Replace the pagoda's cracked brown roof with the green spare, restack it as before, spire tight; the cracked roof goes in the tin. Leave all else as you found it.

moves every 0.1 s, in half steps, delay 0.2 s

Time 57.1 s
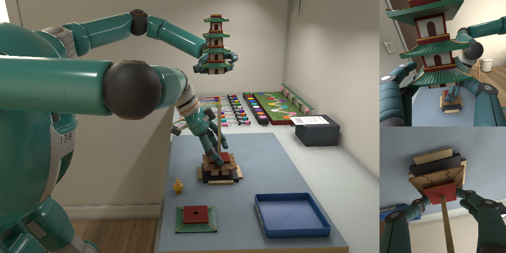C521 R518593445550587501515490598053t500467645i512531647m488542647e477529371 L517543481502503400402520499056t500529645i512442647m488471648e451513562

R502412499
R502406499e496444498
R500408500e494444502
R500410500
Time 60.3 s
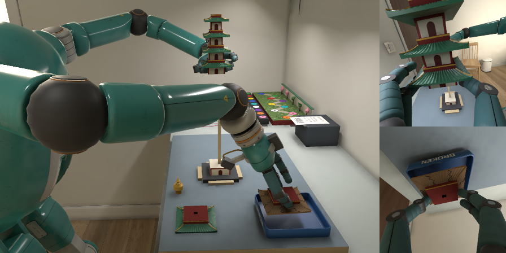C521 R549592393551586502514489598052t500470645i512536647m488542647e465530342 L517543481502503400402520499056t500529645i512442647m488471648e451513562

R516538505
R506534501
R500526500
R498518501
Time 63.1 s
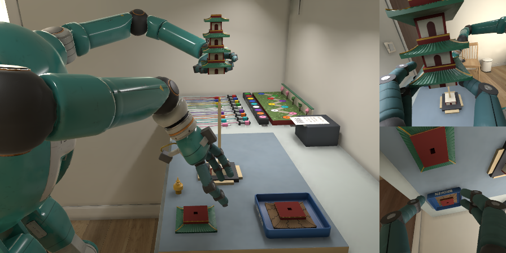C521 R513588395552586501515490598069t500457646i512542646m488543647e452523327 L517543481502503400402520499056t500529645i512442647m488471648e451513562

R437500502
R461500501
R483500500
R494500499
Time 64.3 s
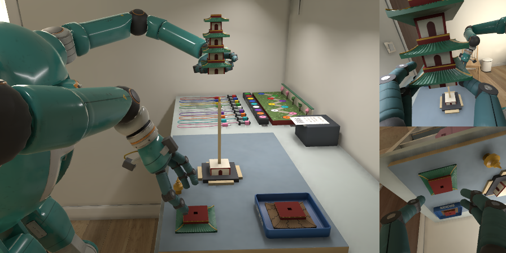C521 R497594395550587501515490598069t500457646i512542646m488543647e448525323 L517543481502503400402520499056t500529645i512442647m488471648e451513562

R510530500e504518502
R502524499
R500508500
R498504501
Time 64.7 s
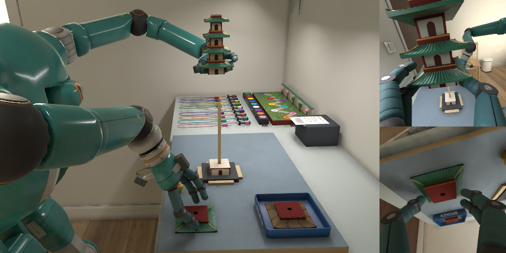C521 R502603394550587501516490598069t500457646i512542646m488543647e450530325 L517543481502503400402520499056t500529645i512442647m488471648e451513562

hold
hold
Rt500511499i500491500
Ri500486500
Rt500510500
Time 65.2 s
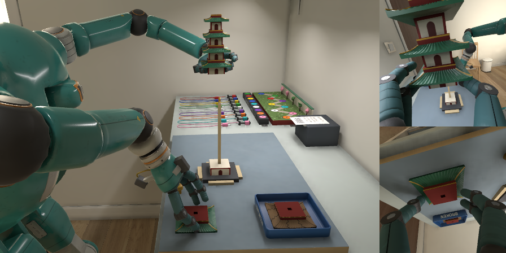C521 R502604394550587501516490598069t500457646i512542646m488543647e451531326 L517543481502503400402520499056t500529645i512442647m488471648e451513562

Rt500504500
Rt500504500i500491500
Rt500507500i500486499
Rt500509499i500482498
Rt500510499i500479496
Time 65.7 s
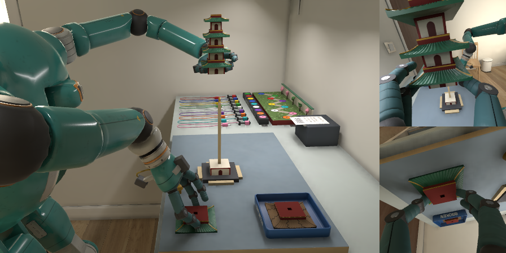C521 R502603395550587501516490598055t500466646i512532648m488543647e451531326 L517543481502503400402520499056t500529645i512442647m488471648e451513562

Rt500512498i500477494
Rt500514497
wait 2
R500490497
R502472499
R504446505
R505428514
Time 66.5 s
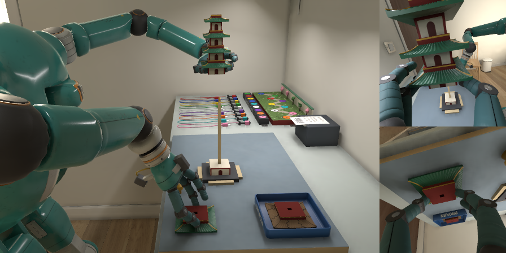C521 R502601394550587501516490598054t500466646i512530648m488543647e450529325 L517543480502503400402520499056t500529645i512442647m488471648e451513562

R510414527
R517406540
R521402546e532452536
R523402548499500498500
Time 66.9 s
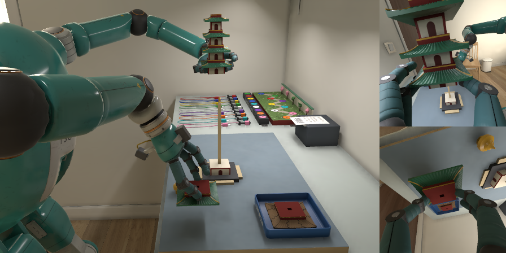C521 R504583400550587501516490598054t500466646i512530648m488543647e453521328 L517542481502503400402520499056t500529645i512442647m488471648e451513562

R522402551
R522402551
R521402549
R521402549
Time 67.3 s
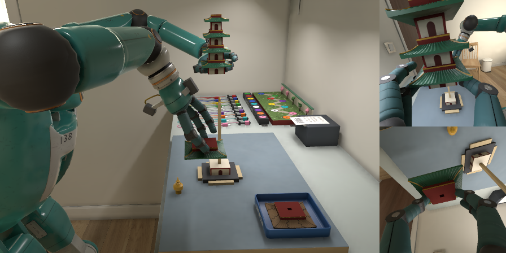C521 R508564409550586500516490598054t500466646i512530648m488543647e458514335 L517543481502503400402520499056t500529645i512442647m488471648e451513562

R523406552502500499500
R525412558e525458561
R531432569e527460574
R535452581
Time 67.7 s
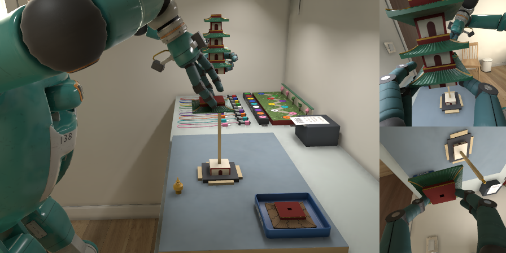C521 R512543421550586501516489598054t500466646i512530648m488543647e464505346 L517543481502503400402520499056t500529645i512442647m488471648e451513562

R535476586
R533494580
R525498558
R516500535
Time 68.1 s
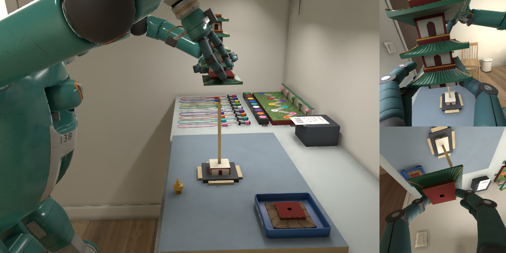C521 R520534440550587501516490598054t500466646i512530648m488543647e472499368 L517543481502503400402520499056t500529645i512442647m488471648e451513562

R507500517
hold
R500500500
hold
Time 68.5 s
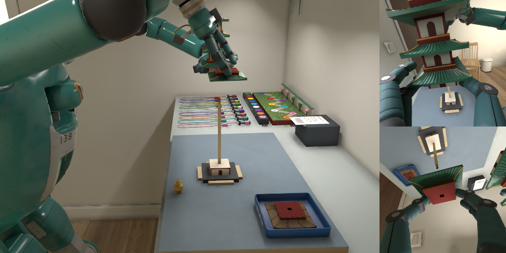C521 R522534445550586501516490598054t500466646i512530648m488543647e473499373 L517543481502503400402520499056t500529645i512442647m488471648e451513562

R499502498
R496508501
R491518501
R486534501500500503500
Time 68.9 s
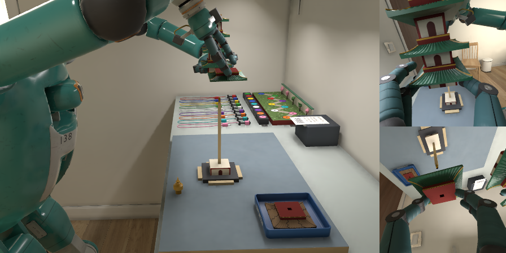C521 R522535445551586501516489598054t500466646i512530648m488543647e473499373 L517543481502503400402520499056t500529645i512442647m488471648e451513562

R481544501
R484542502
R488534501498500501500
R494526499
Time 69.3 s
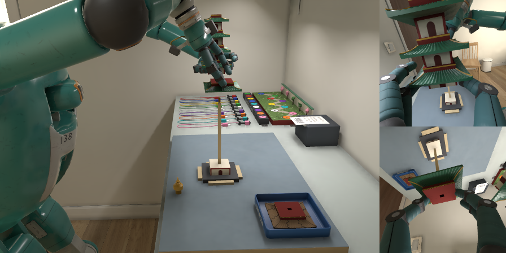C521 R519542445550587501516490598054t500466646i512530648m488543647e474502372 L517543481502503400402520499056t500529645i512442647m488471648e451513562

R497522500
R500520500
R500516500
R500508500
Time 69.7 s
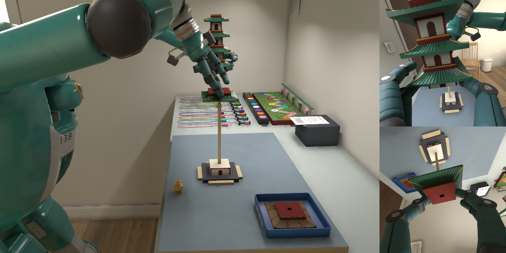C521 R518548445549587500516491598054t500466646i512530648m488543647e475506372 L517543481502503400402520499056t500529645i512442647m488471648e451513562

hold
hold
R500510500e499498498
R500522500503500500500
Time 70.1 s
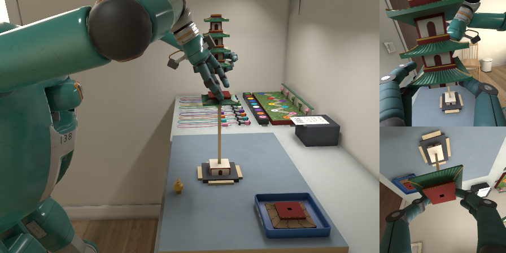C521 R518549445549587500516491598054t500466646i512530648m488543647e475507371 L517543481502503400402520499056t500529645i512442647m488471648e451513562

R500538500
R500554500
R500570500
R500582500
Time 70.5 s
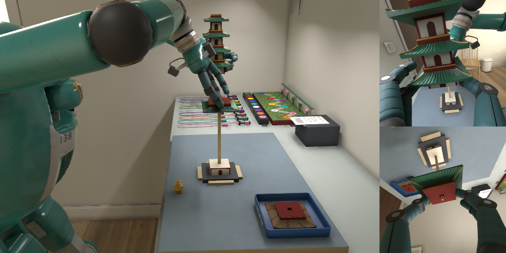C521 R518556445549587501516489598054t500466646i512530648m488543647e475508371 L517543481502503400402520499056t500529645i512442647m488471648e451513562

R500588500
R500588500e506544501
R500590500e504542502
R500586500
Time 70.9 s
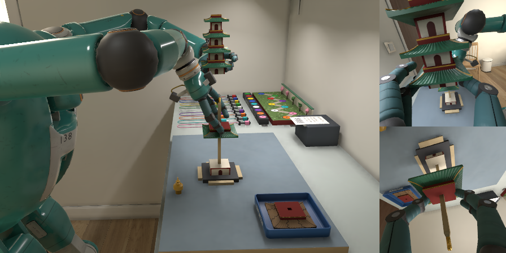C521 R518573445549587501516490598054t500466646i512530648m488543647e477518370 L517543481502503400402520499056t500529645i512442647m488471648e451513562

R500570500
R499554498
R500534500
R500522500
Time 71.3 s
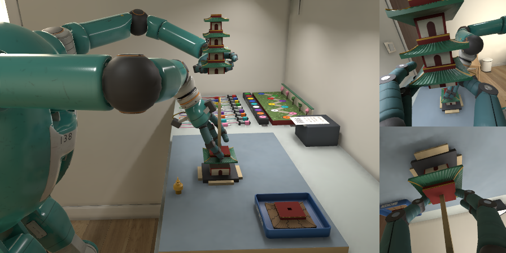C521 R519592445549587501516490598054t500466646i512530648m488543647e477529371 L517543481502503400402520499056t500529645i512442647m488471648e451513562

R500510500
hold
hold
Rt500502500i500498499
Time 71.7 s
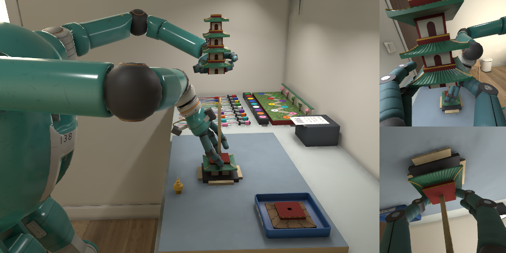C521 R519595445549587501516489598054t500466646i512531648m488543647e477531371 L517543481502503400402520499056t500529645i512442647m488471648e451513562

Rt500501500i500499500
Rt500499500i500501500m500501500
Rt500498500i500501500m500503500
Rt500497500i500502500m500504500
R500498500t500496500i500504500m500505500
R496488501t500492499i500511499m500506500
R487476499t500494499i500509499m500502500
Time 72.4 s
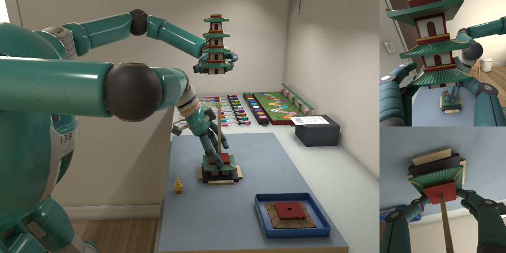C521 R519595445549587501516489598059t500463646i512533648m488545647e477530371 L517543481502503400402520499056t500529645i512442647m488471648e451513562

R463468500498496497500m500498500
R437464502495490496500i500502499m500495500
R418460503489488495500m500494500e501464502 L500500490
R412454502488486494500 L499500478
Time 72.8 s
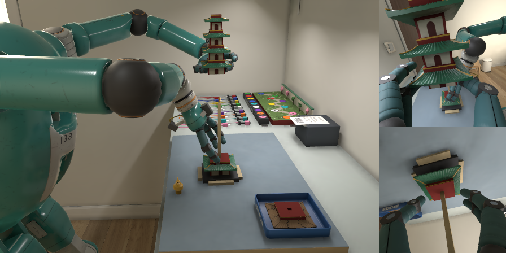C521 R513589445550586501514490599071t500457645i512542647m488547647e477527370 L517543481502503400402520499056t500529645i512442647m488471648e451513562

R431434501489488495500 L499498461
R457412499493490498500 L500498446
R477404499494494499500 L499498434
R487414499496496501500 L498500430
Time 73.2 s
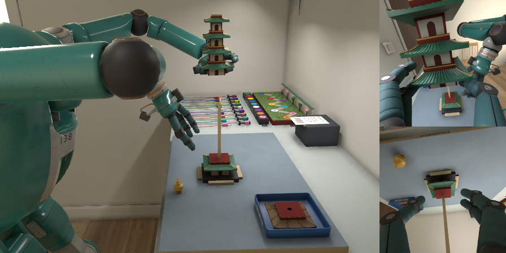C521 R498579445554584500505497600069t500457645i512542647m488543647e477520371 L517543476502503400402520499056t500529645i512442647m488471648e452513561

R493436500497498500500 L499500431
R497462500 L499500431
R500482500 L500500433502500499500
L500500438
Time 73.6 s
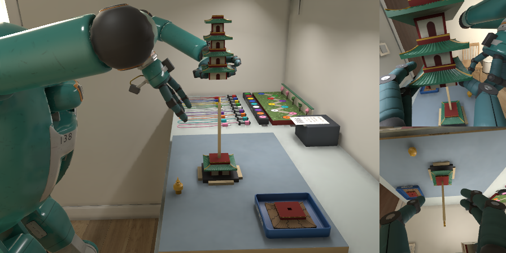C521 R494561445554584500501500600069t500457645i512542647m488543647e475509371 L517543461502503400402520499056t500529645i512442647m488471648e457514556

L499498454
R498500501 L499500471
L501500487
hold
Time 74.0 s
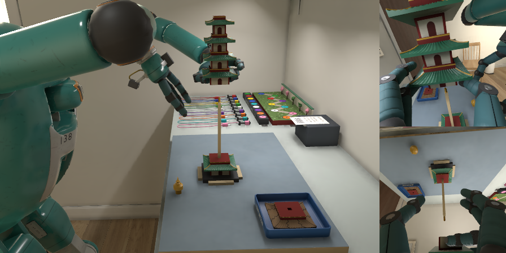C521 R494559445554584499501500600069t500457645i512542647m488543647e475508371 L517543448502504400402521499056t500530645i512442647m488471648e462514549

hold
hold
L500510503
L501522502498500501500
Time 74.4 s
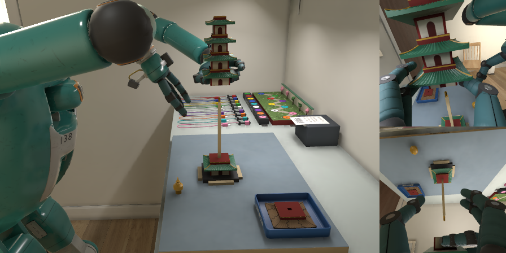C521 R494559445554584499501500600069t500457645i512542647m488543647e475508371 L517543447502504400402521499056t500530645i512442647m488471648e462515549

L500530500
L500530500497500500500
L500528500
L499524498
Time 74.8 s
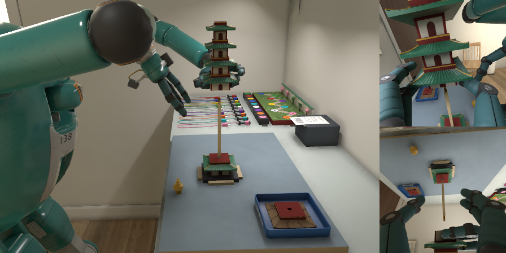C521 R494559445554584499501500600069t500457645i512542647m488543647e475508371 L517547447502503400402520499056t500530645i512442647m488471648e463519549

L500520500
L500516500
L500510500
hold
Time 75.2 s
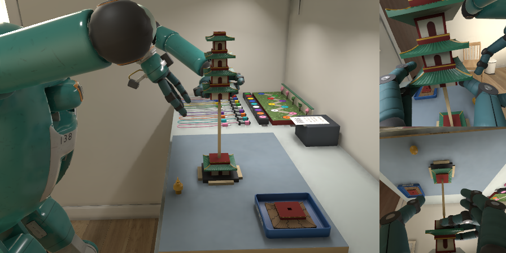C521 R494559445554584499501500600069t500457645i512542647m488543647e475508371 L517553447502503400402521499056t500530645i512442647m488471648e463522548

hold
hold
R500510493498490504500t500508500i500492500m500492500 L500508500e502496496
R499518486494480509500t500512500i500488500m500488500 L500518500
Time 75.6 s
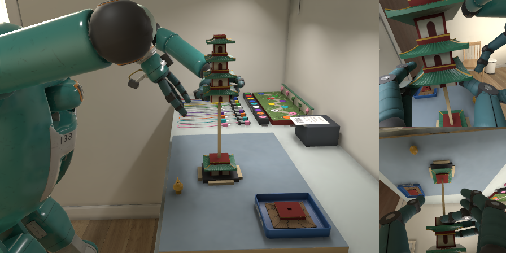C521 R494559445554584499501500600069t500457645i512542647m488543647e475508371 L517553447502503400402521499056t500530645i512442647m488471648e463522548

R498526477492474513500t500512500i500488500m500488500e491506464 L499524498501500502500
R498528477491470514500 L500528500503500500500
R498532474490468517500t500509499i500493499m500493499 L500538500
R498534474490468517500t500503500i500497500m500497500 L500548500
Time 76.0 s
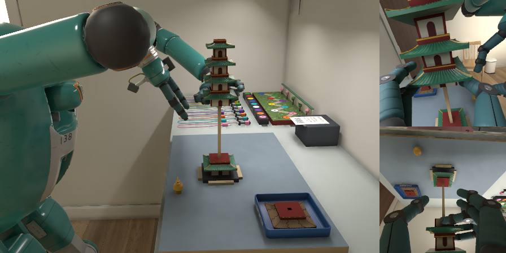C521 R494563442548588504486504599048t500467645i512532647m488532647e474510364 L517557447502503400402520499056t500529645i512442647m488471648e464523547

R498532474490468517500t500508499i500494499m500494499 L500554500
R498532474490468517500t500519494i500485496m500485496 L500556500
R498532474490468517500t500505499i500496499m500496499 L500558500
R498534474490468517500t500495501i500502501m500502501 L500560500
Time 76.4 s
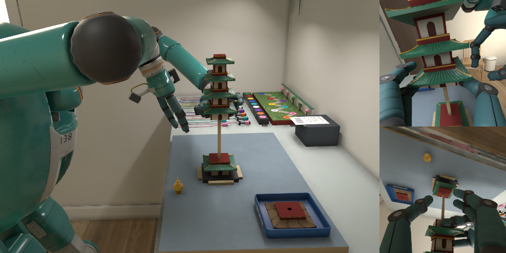C521 R493570436535593507462507592035t500474645i512526646m488526646e472513356 L517568447502504400402520499056t500530645i512442647m488471648e465531545

R498534474492466516500 L500560500
R498532477492466516500 L500560500
R498532477490468517500 L500558500
R500532476489468515500 L500554500
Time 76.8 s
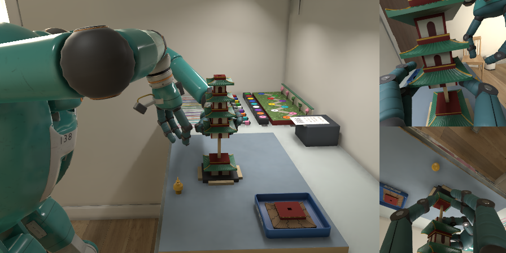C521 R492577432523597508442507581032t500476645i512524646m488524646e470516352 L517579447502504400402521499056t500530645i512442647m488471648e466538543

R498534474489468515500 L500544500
R497534475490468517500 L500532500
R497528480491472514500 L500522500
R499522486493478510500 L499516498
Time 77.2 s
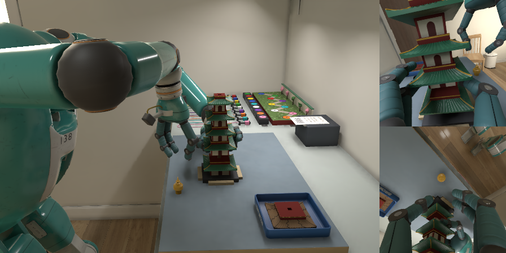C521 R492585425507600503421503562036t500473645i512526647m488526647e470521351 L517592447502504400402520499056t500530645i512442647m488471648e466547539

R500512493496488505500
hold
hold
hold
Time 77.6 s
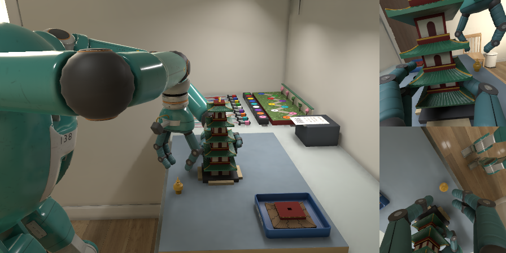C521 R491589423500600500414500551036t500473645i512526647m488526647e470523351 L517594447502504400402521499056t500530645i512442647m488471648e466548538

R499506498500490500500
R499512498500480500500
R497520500500472500500 L500500500
R498522501500466500500
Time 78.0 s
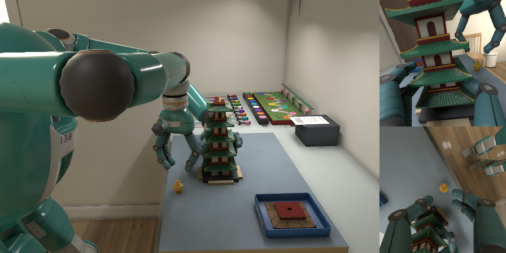C521 R491590423500600500411500546036t500473645i512526647m488526647e470523351 L517594447502504400402521499056t500529645i512442647m488471648e466548538

R498522501500464500500
R498520501500462500500e501504502
R497520500500462500500
R500518500500464500500
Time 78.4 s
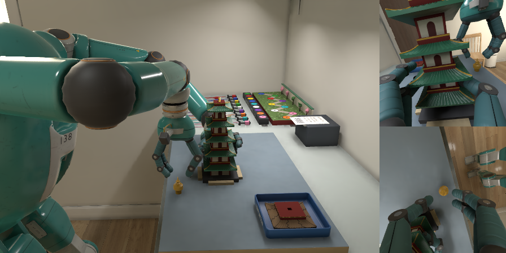C521 R491595423500600500402500519036t500473645i512526647m488526647e470526351 L517594447502504400402521499056t500529645i512442647m488471648e466548538

R500520500500464500500
R500520500502464499500
R500518500502464499500
R500518500500466500500
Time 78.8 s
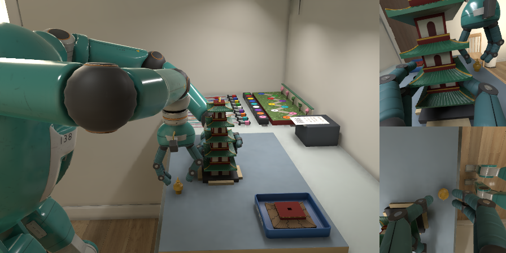C521 R491599423500600500400500491036t500473645i512526647m488526647e470528351 L517594447502504400402521499056t500530645i512442647m488471648e466548538

R500518500500478500500
R500518500
hold
R500504500
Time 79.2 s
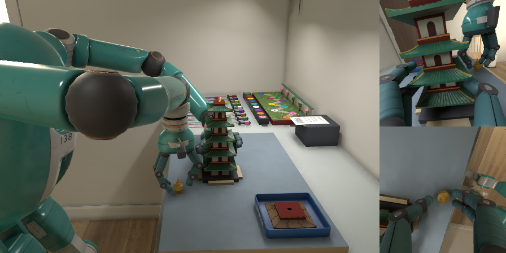C521 R491603423500600501403500475036t500473645i512526647m488526647e471530351 L517594447502504400402521499056t500530645i512442647m488471648e466548538

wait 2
Rt500507500i500492500m500492500
Rt500503500i500498500m500498500
Rt500513496i500489497m500489497
Rt500504500i500495500m500495500
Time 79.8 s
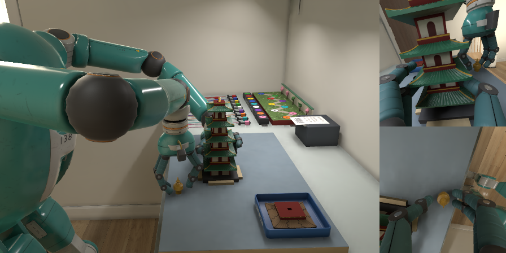C521 R491604423500600501403500475031t500475645i512523647m488523647e471530351 L517594447502504400402521499056t500530645i512442647m488471648e466548538

Rt500503501
Rt500497502i500502501m500502501
Rt500511496i500492497m500492497
Rt500526488i500480492m500480492
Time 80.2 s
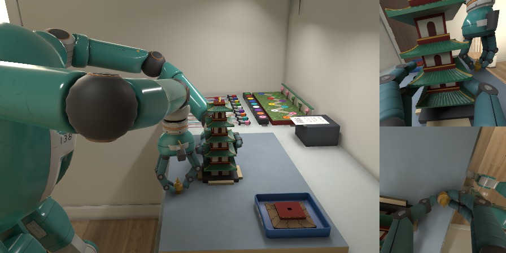C521 R491604423500600501403500475020t500480645i512518646m488518646e471530351 L517594447502504400402521499056t500530645i512442647m488471648e466548538

Rt500532483i500475489m500474489
Rt500529484
R500492500500498500500t500527485m500477490
R500480500500496500500t500525487i500479491m500478490
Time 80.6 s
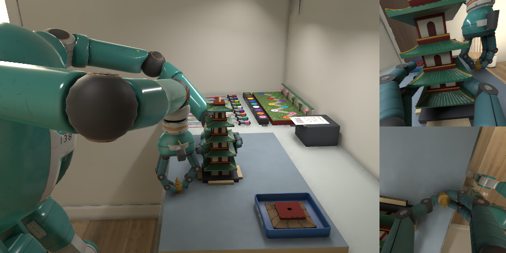C521 R491604423500600501403500475014t500484644i512515645m488516646e471530351 L517594447502504400402521499056t500530645i512442647m488471648e466548538

R500460500499492498500t500523488i500480492m500479491
R502434499499488498500t500522489i500481493m500480492
R500412500500484500500m500481492e496448498
R500400500498480501500t500521490i500482493e496438501
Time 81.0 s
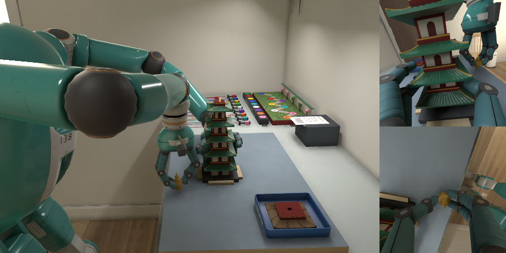C521 R491597423501600500404501471014t500484644i512515646m488516646e470526351 L517594447502504400402521499056t500530645i512442647m488471648e466548538

R501394502498480501500t500520490m500482492
R501394502500480500500t500519491i500483493m500482493
R502392499500480500500m500483493
R502392499498480501500i500484493
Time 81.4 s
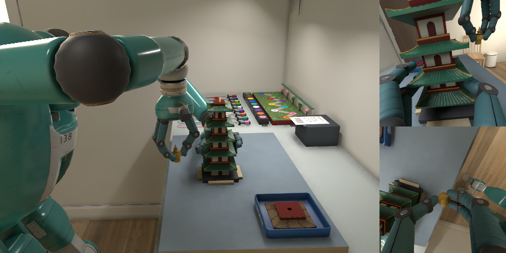C521 R491575423500600500409500458014t500484644i512516646m488516646e469513351 L517594447502504400402521499056t500529645i512442647m488471648e466548538

R509396509498480501500t500518492
R521402519500480500500e502456530
R539422533500484500500e511462549
R557446548500490500500e521476569
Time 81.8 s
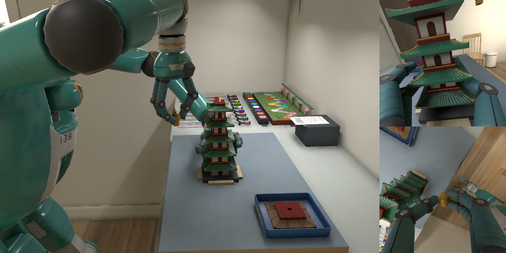C521 R491555423500600500416500446015t500484644i512515646m488516646e468506352 L517594447502504400402521499056t500529645i512442647m488471648e466548538

R570474558498494501500e526492583
R575490562499498498500e524498587
R574502560t500518492i500485494m500484494e519502587
R568508557
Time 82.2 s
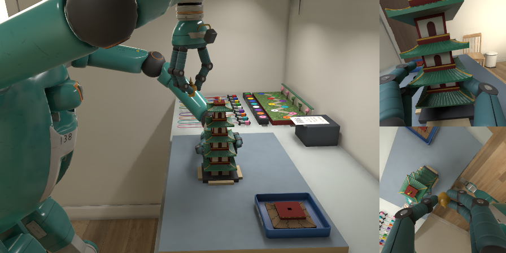C521 R502542433499600500421499438015t500484644i512515646m488516646e472500366 L517594447502504400402521499056t500529645i512442647m488471648e466548538

R553512543
R529522523t500517492
R510518507 L500500500
R503510500
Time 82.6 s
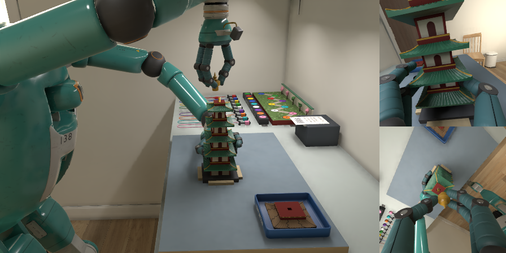C521 R517544445499600499421499438015t500484644i512515646m488516646e475502385 L517595447502504400402521499056t500529646i512442647m488471648e466548538

hold
hold
hold
hold
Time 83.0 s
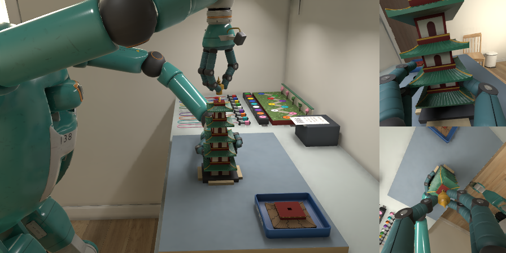C521 R517546446500600500421500438015t500484644i512515646m488516646e476503385 L517594447502504400402521499056t500529646i512442647m488471648e466548538

R502504499
R503510500
R500514500
R500516500
R500518500
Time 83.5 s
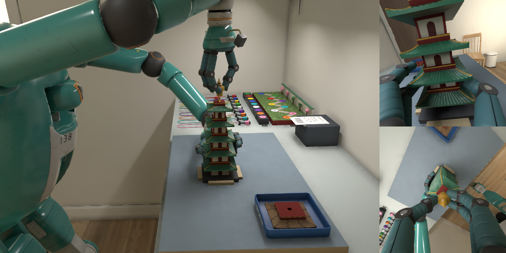C521 R518548446500600500421500438015t500484644i512515646m488516646e476504385 L517595447502504400402521499056t500529646i512442647m488471648e466548538

hold
hold
R500500500
hold
